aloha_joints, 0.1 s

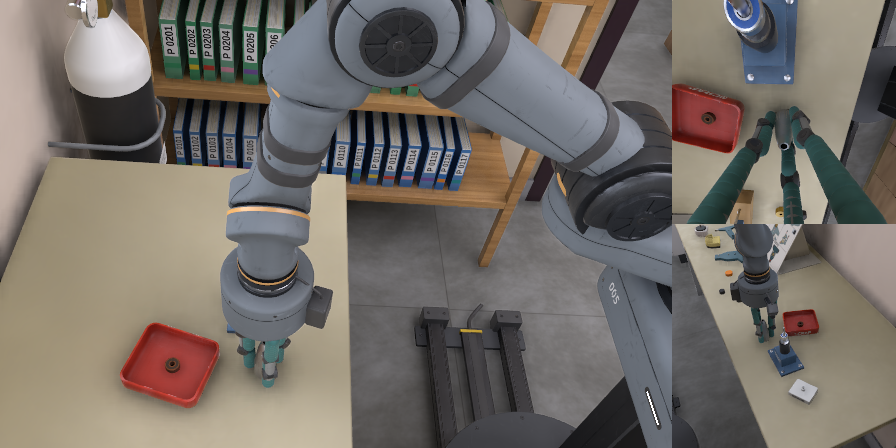R joints 21 -24 50 118 -3 13 -134, 530 -38 20, 0 0 -100, -72 -70 0, 26. Torso joints 722. Camera 511 371 781, -7 -65 -76, -100 0 10
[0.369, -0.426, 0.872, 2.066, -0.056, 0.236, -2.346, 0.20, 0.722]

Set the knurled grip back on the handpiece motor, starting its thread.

[0.370, -0.427, 0.857, 2.071, -0.059, 0.247, -2.353, 0.00, 0.722]
